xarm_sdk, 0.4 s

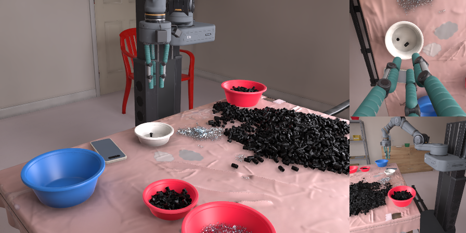R 459 -470 937, 0 -1 -100, 79 62 0, 26. Base. Camera 1308 -1152 1259, -69 62 -38, 67 74 2
arm.set_servo_cartesian([459.5, -470.3, 936.9, -179.9, 0.4, 128.2])
arm.set_gripper_position(171)
base.move(0.0, 0.0, 0.0)

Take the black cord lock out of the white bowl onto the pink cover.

arm.set_servo_cartesian([459.5, -469.7, 902.2, -179.9, 0.5, 128.2])
